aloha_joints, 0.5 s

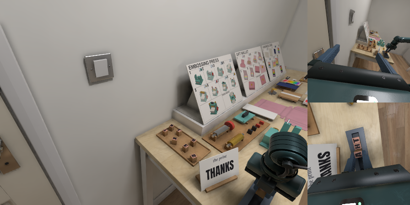R joints 40 85 -54 132 -116 87 108, 329 -378 67, 12 -21 -97, -86 -50 0, 21. L joints -5 32 51 131 -70 81 -32, 346 310 304, 65 -75 -9, -76 -65 -2, 110. Torso joints 383. Base. Camera 119 -13 517, 86 -13 -49, -15 -99 0
[-0.079, 0.555, 0.895, 2.293, -1.217, 1.411, -0.551, 1.00, 0.693, 1.485, -0.935, 2.310, -2.017, 1.515, 1.881, 0.19, 0.383, 0.000, 0.000, 0.000]

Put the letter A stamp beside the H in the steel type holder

[-0.079, 0.555, 0.895, 2.293, -1.217, 1.411, -0.551, 1.00, 0.669, 1.474, -0.953, 2.293, -2.051, 1.486, 1.884, 0.11, 0.383, 0.000, 0.000, 0.000]
